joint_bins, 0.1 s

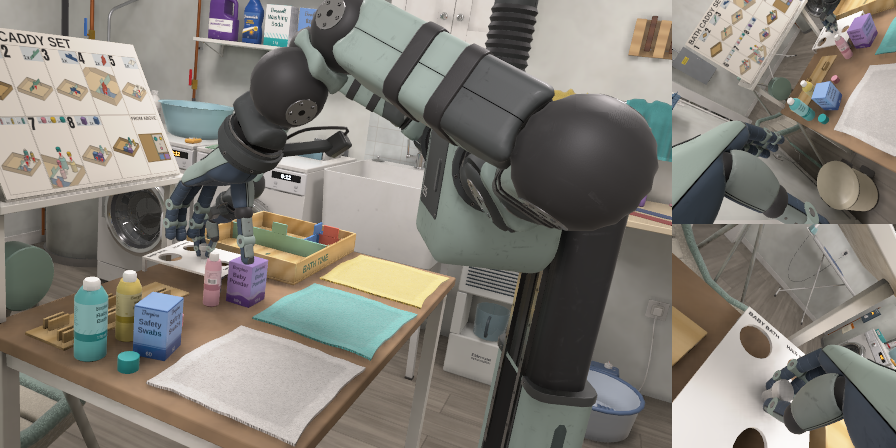R joints 120 5 -5 104 18 16 32, 532 -338 64, 2 -1 -100, 78 -62 2, 1, tips 13 30 103, 21 47 106, 4 38 103, -9 36 47. L joints 142 79 65 126 68 -17 -76, 409 277 284, 0 0 -100, -76 64 0, 81, tips 13 10 103, 18 -89 104, 3 -89 105, -11 -90 102. Torso joints 753. Base. Camera 309 889 480, -4 -97 -25, -99 1 12

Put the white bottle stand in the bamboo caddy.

130 127 129 129 131 125 132 0 129 130 126 128 126 126 128 126 127 128 128 128 128 128 128 128 128 128 128 255 128 128 128 128 128 128 128 128 128 128 128 128 128 128 128 128
